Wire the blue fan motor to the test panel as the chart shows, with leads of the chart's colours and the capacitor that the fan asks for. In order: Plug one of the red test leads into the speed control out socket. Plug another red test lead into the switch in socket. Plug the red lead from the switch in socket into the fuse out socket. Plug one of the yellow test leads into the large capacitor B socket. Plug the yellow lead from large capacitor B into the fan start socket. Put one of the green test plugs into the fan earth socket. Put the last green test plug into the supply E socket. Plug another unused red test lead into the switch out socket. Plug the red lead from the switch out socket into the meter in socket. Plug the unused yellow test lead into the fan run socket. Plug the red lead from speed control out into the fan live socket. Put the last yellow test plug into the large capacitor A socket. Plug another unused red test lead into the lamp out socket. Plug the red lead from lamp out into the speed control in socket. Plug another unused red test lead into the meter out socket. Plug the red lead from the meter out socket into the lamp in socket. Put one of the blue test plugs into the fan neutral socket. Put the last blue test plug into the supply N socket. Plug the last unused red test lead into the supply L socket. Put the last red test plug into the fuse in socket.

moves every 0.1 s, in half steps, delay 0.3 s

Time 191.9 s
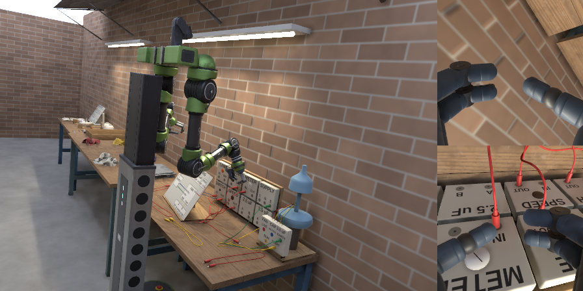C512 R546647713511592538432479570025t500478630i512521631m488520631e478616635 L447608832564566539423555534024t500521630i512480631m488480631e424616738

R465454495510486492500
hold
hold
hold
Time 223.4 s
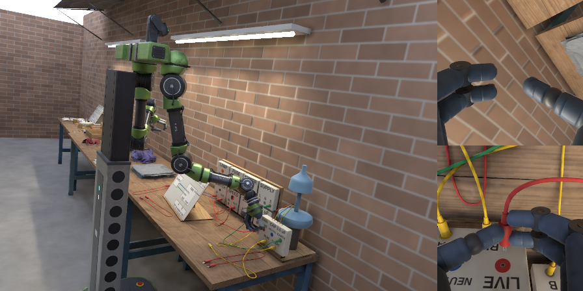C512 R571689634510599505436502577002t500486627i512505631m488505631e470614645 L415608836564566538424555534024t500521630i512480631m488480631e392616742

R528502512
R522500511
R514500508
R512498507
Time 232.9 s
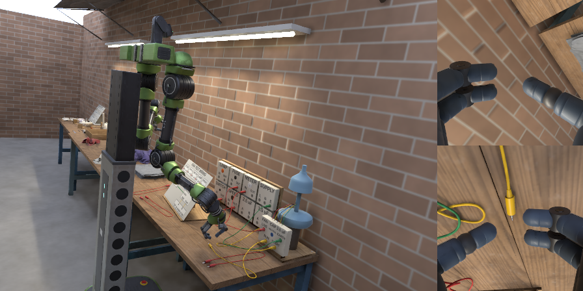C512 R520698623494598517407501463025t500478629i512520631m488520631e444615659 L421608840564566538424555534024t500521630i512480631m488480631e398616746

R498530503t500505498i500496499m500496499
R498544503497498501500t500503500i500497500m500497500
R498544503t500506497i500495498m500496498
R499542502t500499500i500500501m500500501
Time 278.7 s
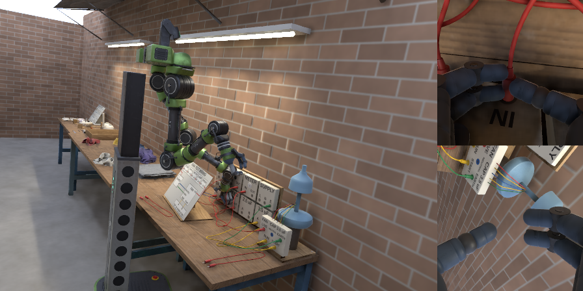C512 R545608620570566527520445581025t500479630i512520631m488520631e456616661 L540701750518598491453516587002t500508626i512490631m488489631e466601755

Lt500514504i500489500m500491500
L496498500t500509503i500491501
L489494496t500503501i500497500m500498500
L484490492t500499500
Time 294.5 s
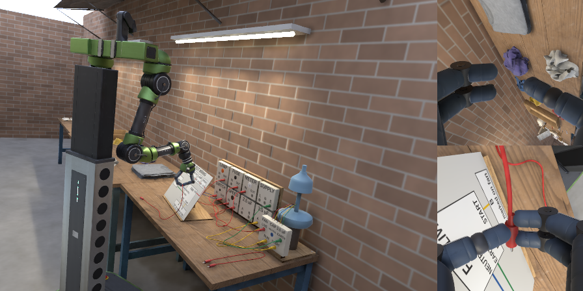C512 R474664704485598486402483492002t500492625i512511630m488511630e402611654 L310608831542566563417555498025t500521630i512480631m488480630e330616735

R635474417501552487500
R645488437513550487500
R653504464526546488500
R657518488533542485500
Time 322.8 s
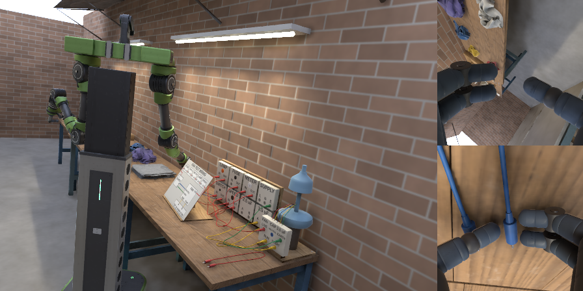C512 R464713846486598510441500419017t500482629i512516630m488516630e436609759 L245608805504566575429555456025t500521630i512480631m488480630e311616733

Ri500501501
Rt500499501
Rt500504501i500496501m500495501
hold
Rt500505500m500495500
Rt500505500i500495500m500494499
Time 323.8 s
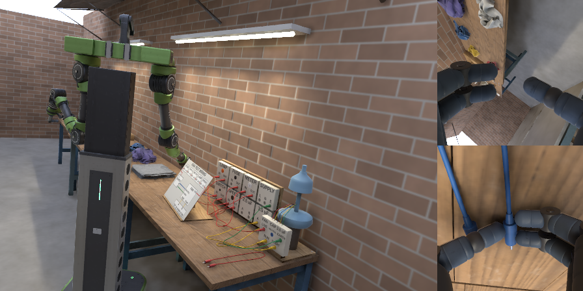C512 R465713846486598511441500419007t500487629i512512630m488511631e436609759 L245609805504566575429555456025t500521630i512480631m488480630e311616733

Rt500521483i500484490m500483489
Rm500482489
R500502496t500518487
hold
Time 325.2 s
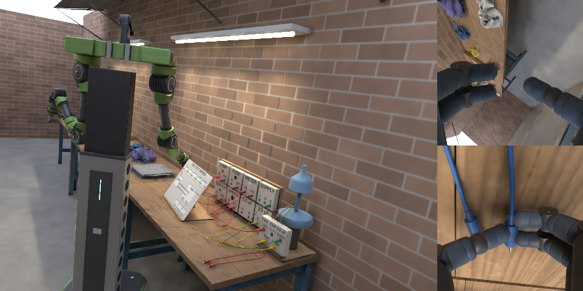C512 R464707846485598511440500420002t500491626i512511630m488510630e434611754 L245608805504566575429555456025t500521630i512480631m488480630e311616733

R488316511523500513500t500516489i500485491m500483490
R488306511523498513500t500518486i500483489m500482488
R488302511523496513500
R490302510523494513500
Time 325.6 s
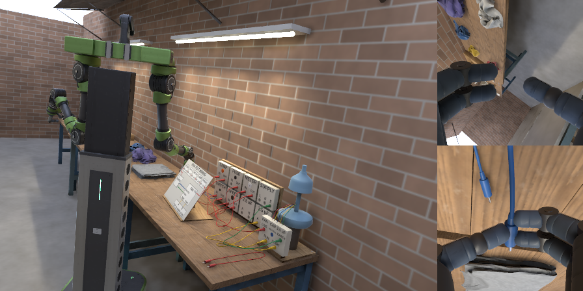C512 R463684848480596521438504421002t500491626i512511630m488510630e430614743 L245608805504566575429555456025t500521630i512480631m488480630e311616733

R490302510523494515500
R490304510523492515500
R490302510523490513500
R490304510523486511500
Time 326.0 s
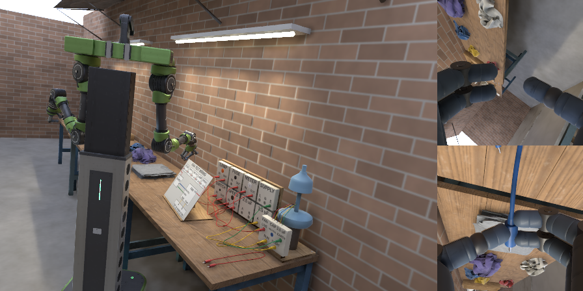C512 R461652850473591532439510421002t500491626i512511630m488510630e430615740 L245608805504566575429555456025t500521630i512480631m488480630e311616733

R489304513523486511500
R491304512523484511500
R491304512524484511500
R490304510524482509500
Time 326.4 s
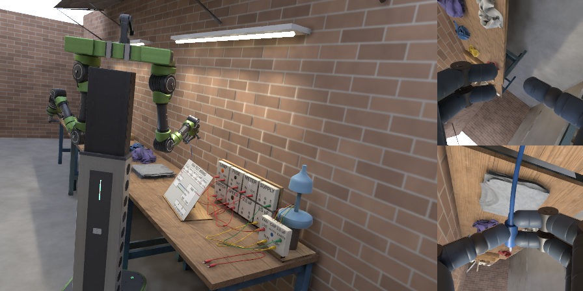C512 R459619852465584542443516420002t500491626i512511630m488510630e434613747 L245608805504566575429555456025t500521630i512480631m488480630e311616733

R490304508524482509500t500517488i500484490m500483489
R490308508522482507500t500515490i500486492m500484491
R492314506520482507500t500512492i500488493m500487492
R496332504518482507500
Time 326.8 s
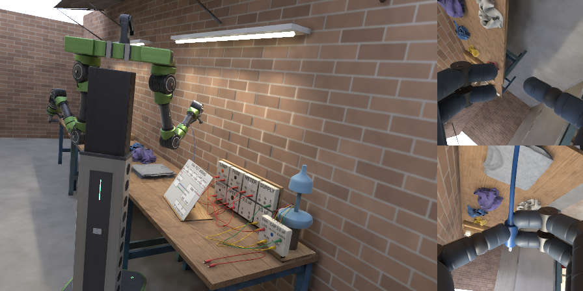C512 R457587855456575549449524417002t500491626i512511630m488510630e443607760 L245608805504566575429555456025t500521630i512480631m488480630e311616733

R498348500514482507500
R500368498512482507500
R500380498508482508500
R500394498506482508500
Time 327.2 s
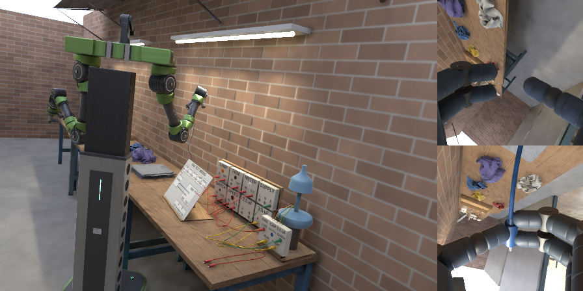C512 R456557857448568553457532416002t500491626i512511630m488510630e454596775 L245608805504566575429555456025t500521630i512480631m488480630e311616733

R498402494504482508500
R487416479504482508500
R474426461504480508500
R460430444506480506500
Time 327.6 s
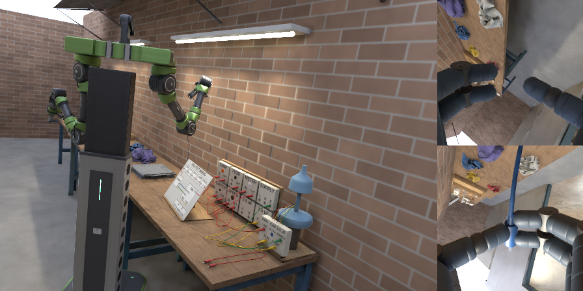C512 R456538857440563550464534413002t500491626i512511630m488510630e463585784 L245608805504566575429555456025t500521630i512480631m488480630e311616733

R451430432506480504500
R445428426506480502500
R443430422506478502500
R443432422506478502500t500514491i500487492m500486491
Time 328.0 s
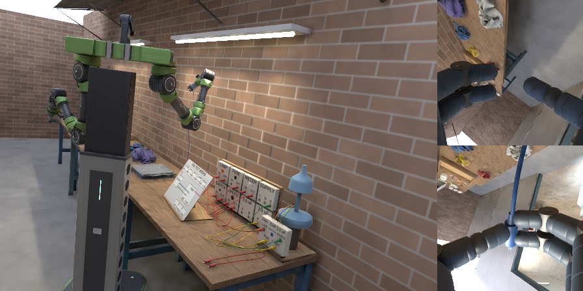C512 R452525851433559545472536411002t500491626i512511630m488510630e468579787 L245608805504566575429555456025t500521630i512480631m488480630e311616733

R443436424504478502500t500515490i500486492m500485491
R443438424502478500500t500515489i500485491m500484490
R443442424502478500500t500517487i500483490m500482489
R445446424502478500500t500518486i500483489m500482488
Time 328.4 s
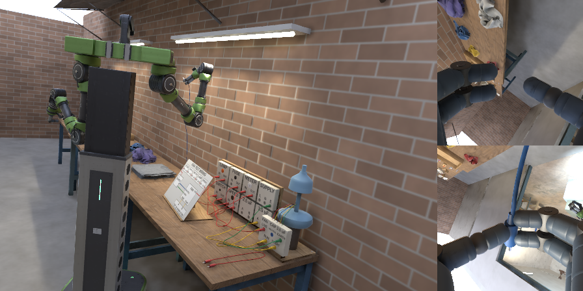C512 R442514839428557539482539409002t500491626i512511630m488510631e471572789 L245608805504566575429555456025t500521630i512480631m488480630e311616733

R443452424502478500500t500517488i500484490m500483489
R443456424500478498500t500515489i500485491m500484490
R443462424500480496500t500513492i500488493m500486492
R449470430498480496500t500514491i500487492m500486491
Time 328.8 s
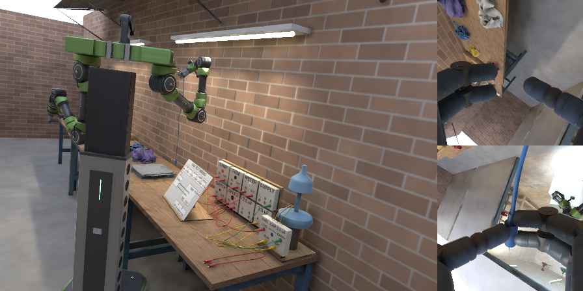C512 R433504826423557530493540409002t500491626i512511630m488510631e475565793 L245608805504566575429555456025t500521630i512480631m488480630e311616733

R455478438498482498500t500513492i500488493m500487492
R470488457
R483494477498492500500
hold
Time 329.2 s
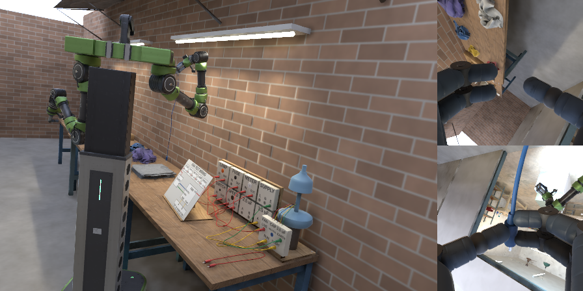C512 R424499815422558521505540408002t500491626i512511630m488510631e476557796 L245608805504566575429555456025t500521630i512480631m488480630e311616733

hold
hold
hold
hold
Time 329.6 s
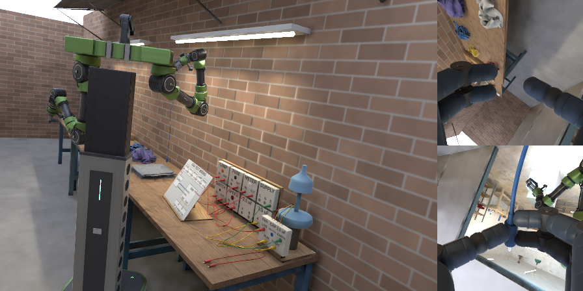C512 R421498811421558517509539408002t500491626i512511630m488510631e476556796 L245608805504566575429555456025t500521630i512480631m488480630e311616733

hold
hold
hold
hold
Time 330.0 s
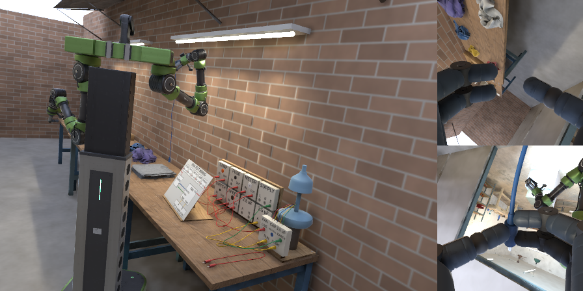C512 R421498811421558517509538408002t500491626i512511630m488510631e476556796 L245608805504566575429555456025t500521630i512480631m488480630e311616733

hold
hold
hold
hold
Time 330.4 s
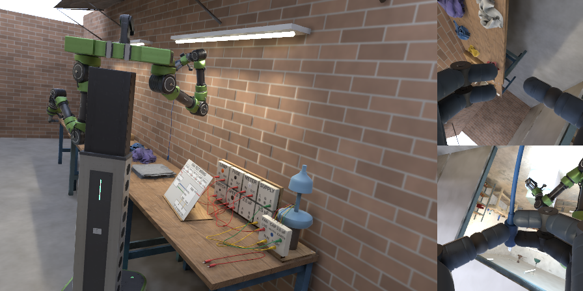C512 R421498811421558517509538408002t500491626i512511630m488510631e476556796 L245608805504566575429555456025t500521630i512480631m488480630e311616733

hold
hold
hold
hold
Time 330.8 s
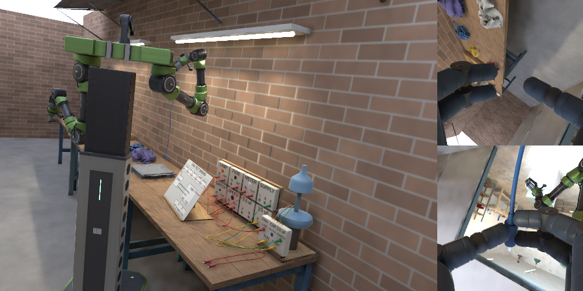C512 R421498811421558517509538408002t500491626i512511630m488510631e476556796 L245608805504566575429555456025t500521630i512480631m488480630e311616733

hold
hold
hold
hold
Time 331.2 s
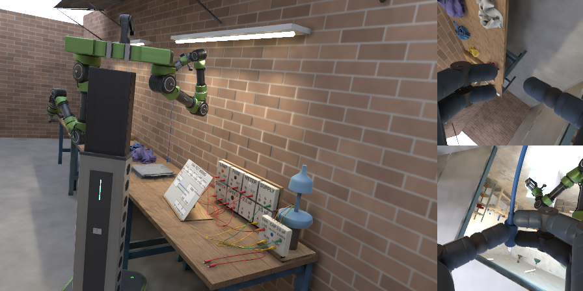C512 R421498811421558517509538408002t500491626i512511630m488510631e476556796 L245608805504566575429555456025t500521630i512480631m488480630e311616733

hold
hold
hold
hold
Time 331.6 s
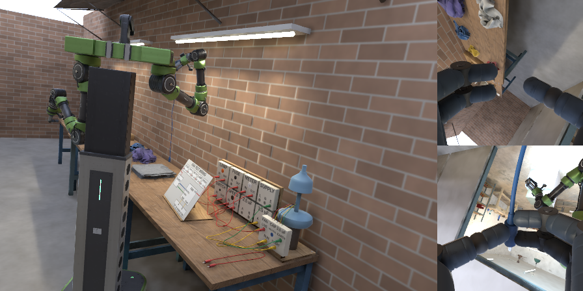C512 R421498811421558517509539408002t500491626i512511630m488510631e476556796 L245608805504566575429555456025t500521630i512480631m488480630e311616733

hold
hold
hold
hold
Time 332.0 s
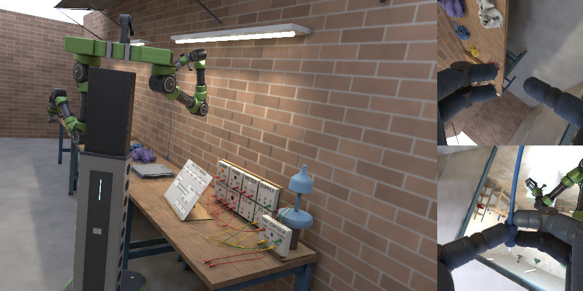C512 R421498811421558517509539408002t500491626i512511630m488510631e476556796 L245608805504566575429555456025t500521630i512480631m488480630e311616733

hold
hold
hold
hold
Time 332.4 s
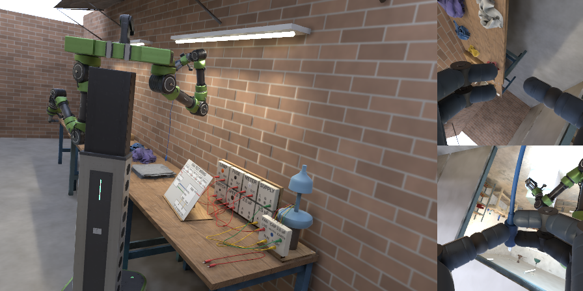C512 R421498811421558517509539408002t500491626i512511630m488510631e476556796 L245608805504566575429555456025t500521630i512480631m488480630e311616733

hold
B499500500
B495498500
B489495500
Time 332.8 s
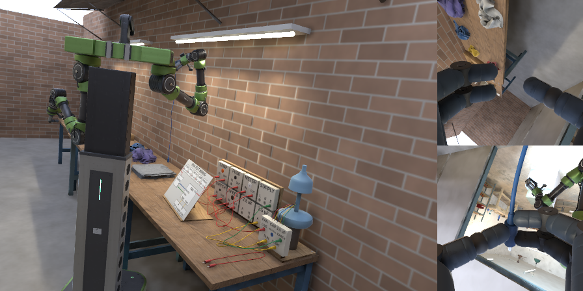C512 R421498811421558517509538408002t500491626i512511630m488510631e476556796 L245608805504566575429555456025t500521630i512480631m488480630e311616733

B482492500
B475489500
B469486500
B463484500
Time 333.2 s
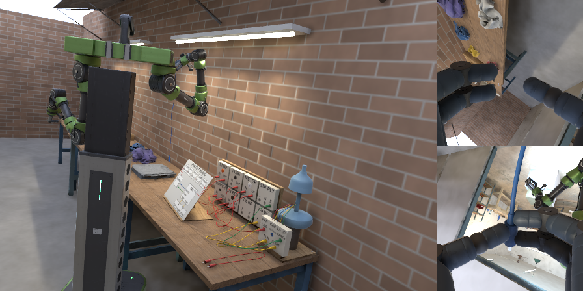C512 R422498809421559517509538408002t500491626i512511630m488510631e478556792 L246609803505566575429555456025t500521630i512480631m488480630e312616729

B458482500
B453479500
B449477500
B445476500
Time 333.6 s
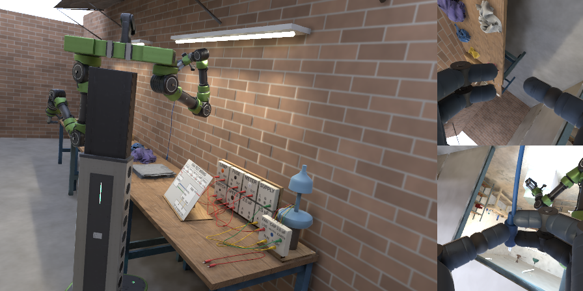C512 R428498794421559517509539408002t500491626i512511630m488510631e484556777 L252608788504566575429555456025t500521630i512480631m488480630e318616713

B441474500
B437472500
B435471500
B433471500
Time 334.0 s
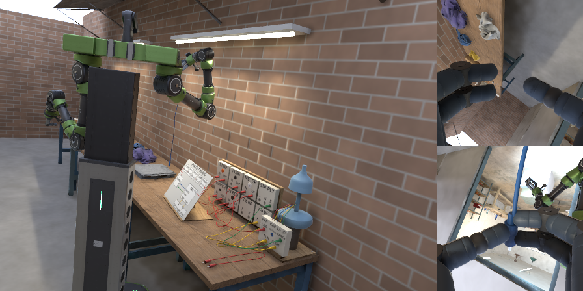C512 R436498772421559517509538408002t500491626i512511630m488510631e492556754 L260609766504566575429555456025t500521630i512480631m488480630e327616690

B432470500
B431470500
B431470500
B431470500
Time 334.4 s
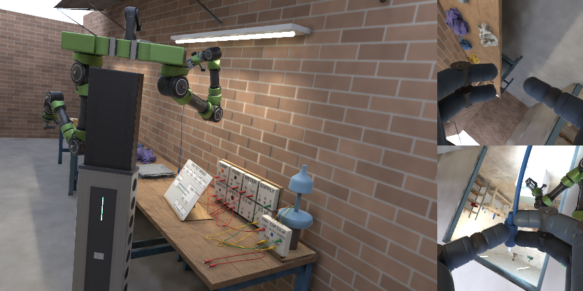C512 R447498743421558517509539408002t500491626i512511630m488510631e503556725 L271608737504566575429555456025t500521630i512480631m488480630e338616662

B433470500
B435471500
B437472500
B439474501
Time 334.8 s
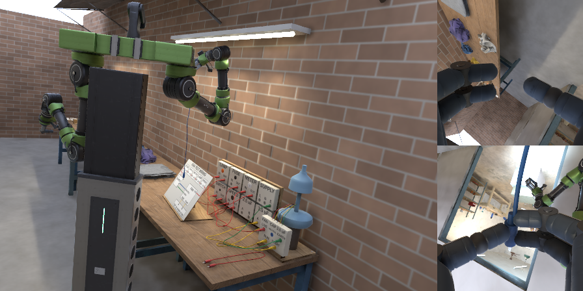C512 R459498714421558517509538408002t500491626i512511630m488510631e515556696 L283608708504566575429555456025t500521630i512480631m488480630e350616632

B443475501
B448477500
B452479499
B457481500
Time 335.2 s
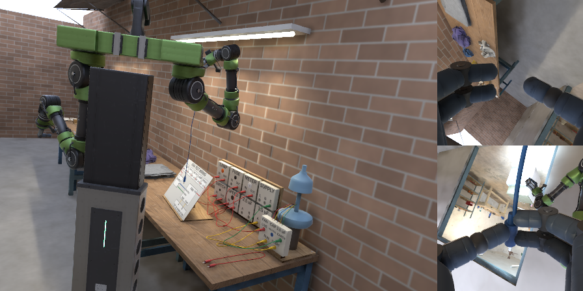C512 R469498687421558517509539408002t500491626i512511630m488510631e524556670 L293608681504566575429555456025t500521630i512480631m488480630e359616606

B462483500
B468486500
B474489500
B480491500
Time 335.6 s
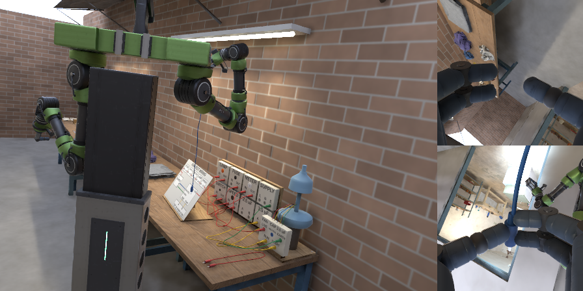C512 R477498667421558517509539408002t500491626i512511630m488510631e532556651 L301608661504566575429555456025t500521630i512480631m488480630e367616588

B487494500
B493497500
hold
hold
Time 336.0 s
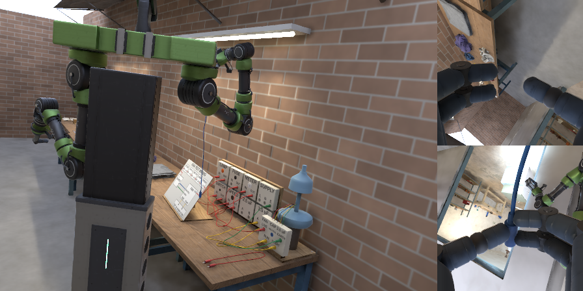C512 R481498656421558517509539408002t500491626i512511630m488510631e535556642 L305608650504566575429555456025t500521630i512480631m488480630e370616578

hold
hold
hold
hold
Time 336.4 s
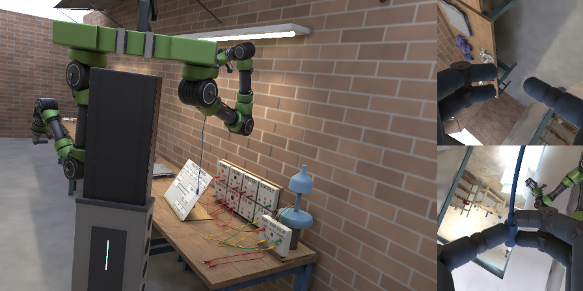C512 R481498657421558517509538408002t500491626i512511630m488510631e536556642 L305609650504566575429555456025t500521630i512480631m488480630e371616578

hold
hold
hold
hold
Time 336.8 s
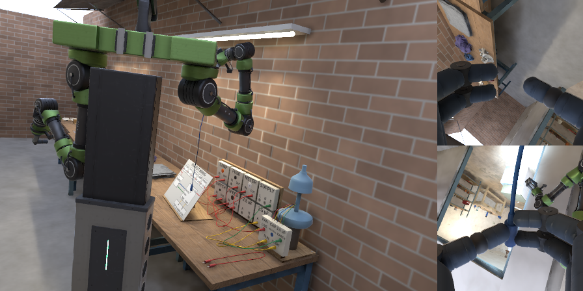C512 R481498656421558517509539408002t500491626i512511630m488510631e536556642 L305608650504566575429555456025t500521630i512480631m488480630e371616578

hold
hold
hold
hold
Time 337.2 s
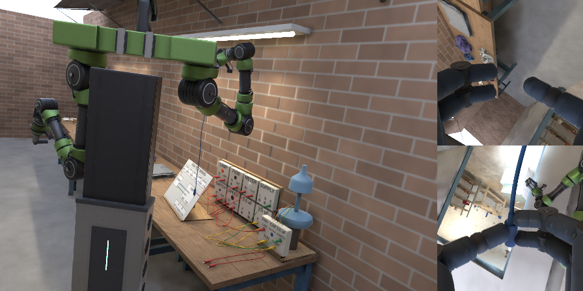C512 R481498656421558517509538408002t500491626i512511630m488510631e536556642 L305609650504566575429555456025t500521630i512480631m488480630e371616578

hold
hold
hold
hold
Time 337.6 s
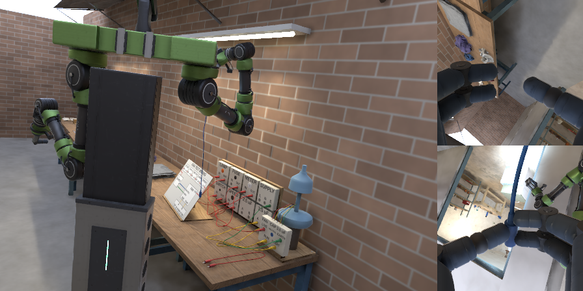C512 R481498656421558517509539408002t500491626i512511630m488510631e536556642 L305608650504566575429555456025t500521630i512480631m488480630e371616578

hold
hold
hold
hold
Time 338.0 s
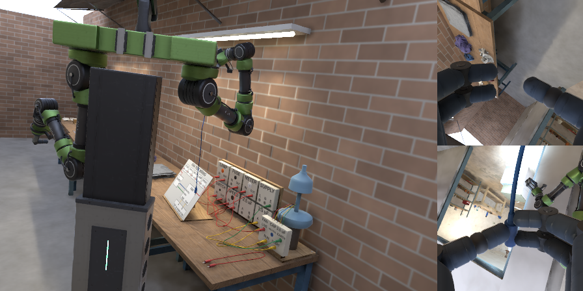C512 R481498656421558517509538408002t500491626i512511630m488510631e536556642 L305608650504566575429555456025t500521630i512480631m488480630e371616578

hold
hold
hold
hold
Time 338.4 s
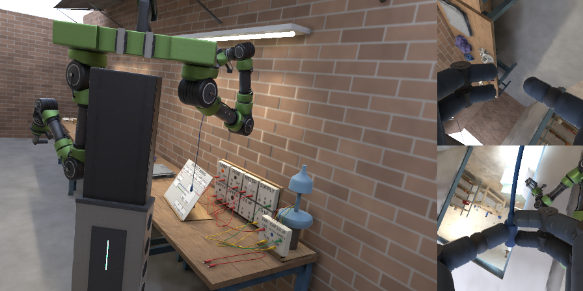C512 R481498656421558517509539408002t500491626i512511630m488510631e536556642 L305608650504566575429555456025t500521630i512480631m488480630e371616578

hold
hold
hold
hold
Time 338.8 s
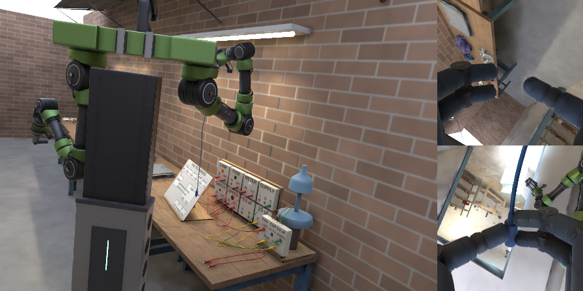C512 R481498656421558517509538408002t500491626i512511630m488510631e536556642 L305608650504566575429555456025t500521630i512480631m488480630e371616578

hold
hold
hold
hold
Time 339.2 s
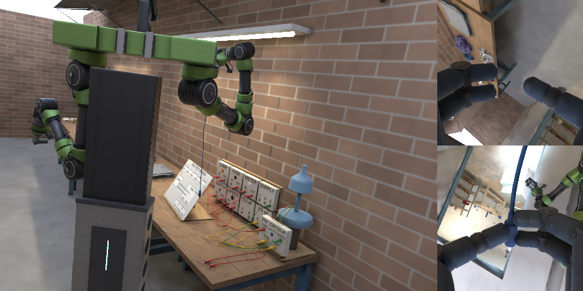C512 R481498656421558517509539408002t500491626i512511630m488510631e536556642 L305608650504566575429555456025t500521630i512480631m488480630e371616578

hold
hold
hold
hold
